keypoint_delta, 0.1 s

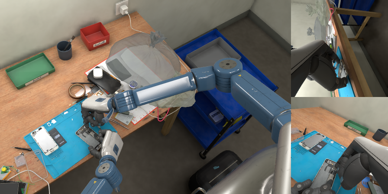R -106 1288 616, -21 94 -28, -80 0 60, 0, tips 29 62 114, 25 67 176, 9 62 106, -14 57 94, -31 55 85. L -50 1304 538, -59 66 46, -61 1 -79, 38, tips 19 -24 176, 21 -105 178, 9 -62 94, -14 -59 84, -30 -58 76. Camera 1323, 11 85 52, 99 -13 0

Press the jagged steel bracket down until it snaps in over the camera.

R499507496500501500500501500t500500500i500501500m500500500r500499501l500500500 L500502500509501511491501488t502494500i501506499m500500500r499500500l501500500
